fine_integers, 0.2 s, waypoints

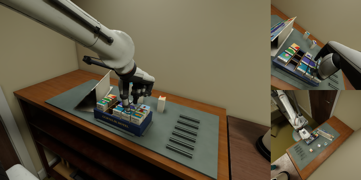R 528 -36 108, 5 0 -100, 100 1 5, 23, tips 21 36 176, 21 96 178, 10 64 90, -14 59 80, -33 60 72. Base. Camera 80 -277 436, 79 40 -46, 47 -88 5
52784,-3635,10816,21877,22042,594,2286,2124,3584,17576,2138,9607,17827,970,6394,8963,-1421,5942,7953,-3252,5955,7208,0,0,0

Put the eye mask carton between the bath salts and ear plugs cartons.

54909,-2280,12119,21772,22134,599,2405,2134,3426,17606,2138,9708,17827,870,6133,9993,-1419,5830,8476,-3146,5837,7729,1,-6,1
